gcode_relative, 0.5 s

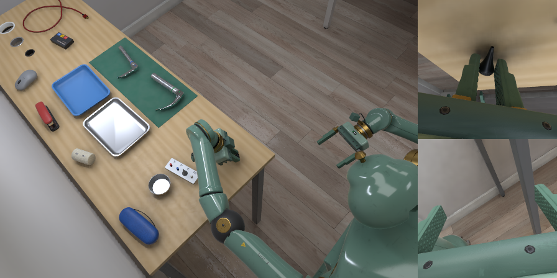R 412 -249 756, 33 88 -35, 90 -41 -17, 110. L 648 1 821, -31 -37 -88, 77 -64 0, 19. Camera 264 379 1874, 41 -30 -86, -73 -67 -11

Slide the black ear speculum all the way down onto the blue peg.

T2 G91 G1 X14.9 Y19.5 Z28.2 A3.9 B-14.7 C-5.9 S14.8
